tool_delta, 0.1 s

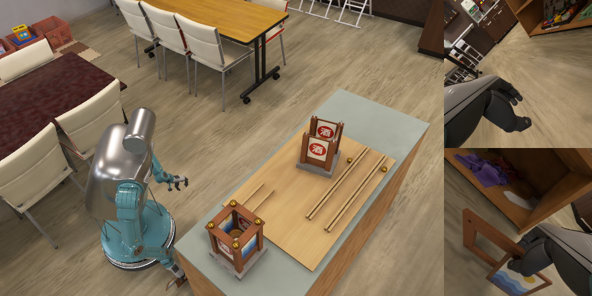R -440 1950 818, -10 99 9, 72 14 -68, 12, tips 14 30 124, 20 57 125, 5 58 124. L -452 1843 1394, 3 100 2, -79 3 -62, 39, tips 15 -20 125, 21 -74 126, 4 -74 126. Base. Camera 2101, -7 73 68, 100 10 0

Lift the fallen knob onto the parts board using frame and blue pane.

R500500500500500500488t503528489i500482492m499492497 L500500500500500500501t500500500i500500500m500500500 B500500500
